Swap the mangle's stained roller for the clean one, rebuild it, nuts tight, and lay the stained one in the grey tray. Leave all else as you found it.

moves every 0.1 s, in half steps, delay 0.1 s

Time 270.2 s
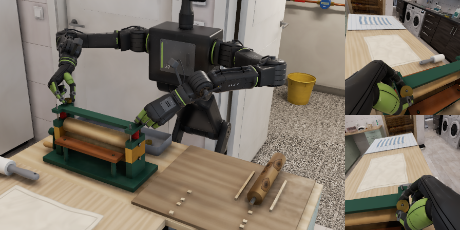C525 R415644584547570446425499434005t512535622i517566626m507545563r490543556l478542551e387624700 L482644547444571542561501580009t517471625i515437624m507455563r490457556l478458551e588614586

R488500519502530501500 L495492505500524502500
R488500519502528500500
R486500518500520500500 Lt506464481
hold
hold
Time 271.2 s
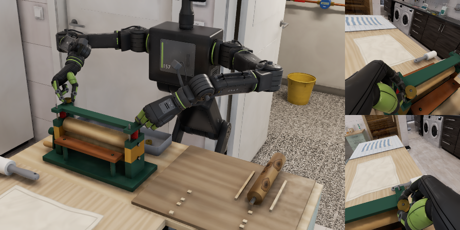C525 R415643585538570440415500447005t510536621i517566626m507545563r490543556l478542551e388624698 L482644546448571548568501573000t511448616i516444622m507455562r490457556l478458551e585617585

Lt509483491i507532482
hold
Lt504512508i498492502m499502512r500503510l501503509
Lt504511508
Rt510530486 Lt505512507i499494502m500501507r500502506l500502505
Rt505515495i501478493 Lt506536506i499489501m500500502r500500502l500500502
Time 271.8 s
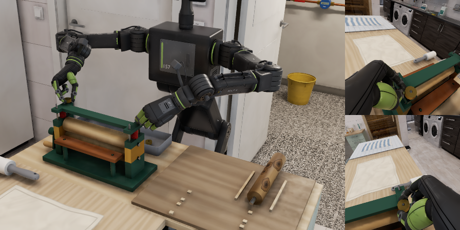C525 R415643585538570440415500447005t510536621i517567626m507545563r490543556l478542551e388624698 L482643546448571547568501573000t510447619i515437625m506457571r490460565l479461559e585617585

R487500514t500499500i500501500 L492496518t508546504i500488500m500500503r500500501
R487498514t500498500i500503500 Lt510550503m500500502
Rt500496500i501504500 L493492512500500498500t508528498m500499502
R497484503t500488501i500509499m500499503r500499502l500499502e500488492 L499484502t499500500
R503466497t503485502i499508499m500499507r500497504l500499503 L501468498t497488501e494478501
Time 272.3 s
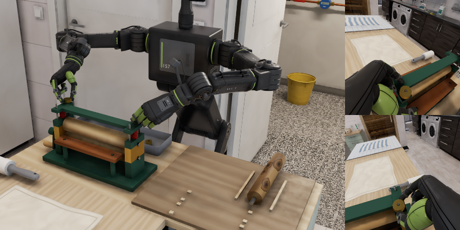C525 R413643587536570439414500449011t510532622i518571626m507545563r490543556l478542551e388623699 L481642549449571548569501572041t520497623i515425625m506457574r490460566l479461559e585616585

R505452503502500501500t504489502i498504499m499499508r500498507l501498506 L503456505498500499500t496486501
R508448515507498504500m499500506l501499503 L505452521494500493500
R512456530513496509500i499498500m500500505r500500504 L505462544488500486500
R516476548518494516500t501499501m500500503l500500502 L503480563481502482500
R521492561526490520500r500500502l500500503e499472513 L501498580476502477500
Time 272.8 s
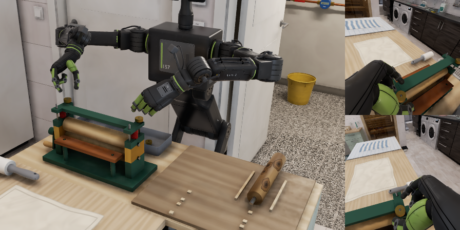C525 R415633591534576445415499447026t514519624i516576625m506543573r490541563l478540555e388617698 L482633554454578543569500573027t515482624i515425625m506456574r490460566l479461559e587606587

R525504568531488523500m500500501r500500502 L502506590475502473500
R526516570532490523500t501500500 L504518592475502473500
R525530568532490523500 L505532585475502473500
R523544558528490520500l501499501 L502544576478500477500
R520558549523492517500 L502554567481500480500e476470504
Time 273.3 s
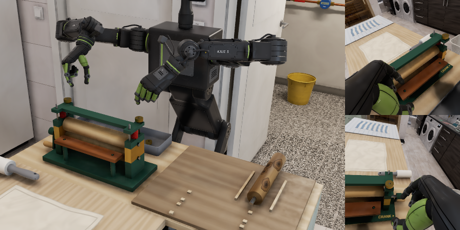C525 R420638610520594471421498438026t515518624i516575626m506543574r490541566l478540558e388613700 L483639576475594523570501571027t515482624i515425625m506456574r490460566l479461559e588594591

R517572545520492516500 L503570563483502482500e467478500
R518586547523492517500 L501586564483502482500
R517588545520492516500 L503588561483502482500
R518582541518494514500e498520492 L503582555484500483500
R515576535515496511500e501514489 L503576545486500487500
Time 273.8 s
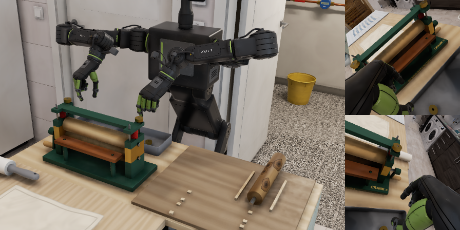C525 R424660622507599491426499433026t515518624i516575626m506543574r490540566l479539559e387618700 L483660592492599507571500571027t515482624i515425625m506456574r490460566l479461559e575592589

R513570526513496509500e499522488 L503570536489500490500
R511568518508496506500e500526490 L502570526494500493500
R507568511505498503500 L502568516497500495500
R504560507502500501500 L502562510
R503544503 L501546504
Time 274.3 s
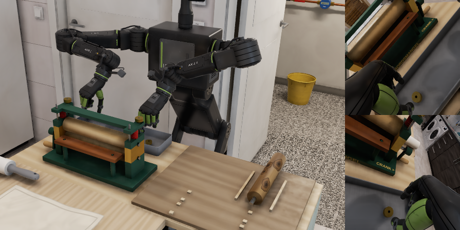C525 R426680628501600500428500431026t515518624i516575626m506543574r490540566l479539559e388625697 L484680599500600500571500571027t515482624i515425625m506456574r490460566l479461559e564601585

R502526501 L502528501
hold
hold
hold
hold
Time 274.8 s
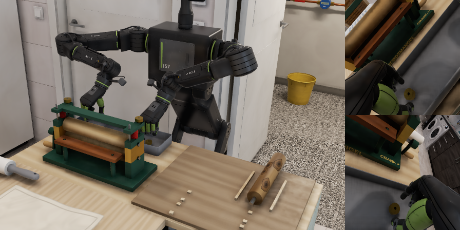C525 R426685628500600500428500431026t515518624i516575626m506543574r490540566l479539559e388626697 L484685599500600500571500571027t515482624i515425625m506456574r490460566l479461559e563605584

L502498500
L503498497
hold
hold
R502500500t500501500i499499500 L502500501t500501500
R502516500t500505500i499495500 L502512501t500498500i500504500e494504500
